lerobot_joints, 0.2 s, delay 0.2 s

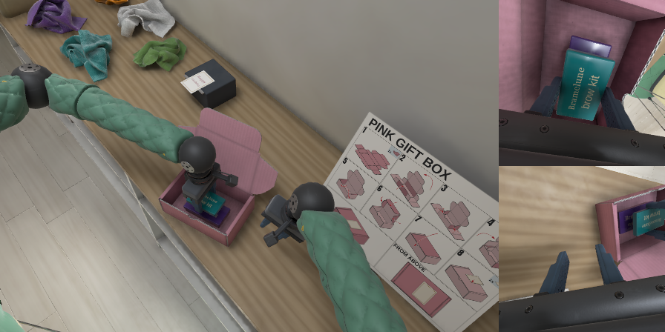R joints 97 61 -112 113 -75 60 -144, 686 -271 148, -5 37 -93, -14 92 38, 40. L joints 71 25 -87 107 -108 90 0, 672 -50 73, 0 0 -100, -99 -16 0, 57. Torso joints 797. Base. Camera 310 -502 1037, 45 36 -82, 63 -78 0
{"right_j1.pos": 97.4, "right_j2.pos": 61.3, "right_j3.pos": -111.5, "right_j4.pos": 113.5, "right_j5.pos": -75.1, "right_j6.pos": 60.2, "right_j7.pos": -144.0, "right_grip.pos": 36, "left_j1.pos": 71.2, "left_j2.pos": 25.3, "left_j3.pos": -86.7, "left_j4.pos": 106.9, "left_j5.pos": -108.2, "left_j6.pos": 90.1, "left_j7.pos": 0.0, "left_grip.pos": 52, "t1.pos": 796.6, "forward.pos": 0.0, "left.pos": 0.0, "turn_left.pos": 0.0}

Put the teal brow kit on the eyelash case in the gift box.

{"right_j1.pos": 97.4, "right_j2.pos": 61.4, "right_j3.pos": -111.5, "right_j4.pos": 113.5, "right_j5.pos": -75.1, "right_j6.pos": 60.2, "right_j7.pos": -144.1, "right_grip.pos": 36, "left_j1.pos": 69.5, "left_j2.pos": 25.0, "left_j3.pos": -88.0, "left_j4.pos": 105.6, "left_j5.pos": -110.2, "left_j6.pos": 88.5, "left_j7.pos": -0.5, "left_grip.pos": 48, "t1.pos": 796.7, "forward.pos": 0.0, "left.pos": 0.1, "turn_left.pos": 0.0}
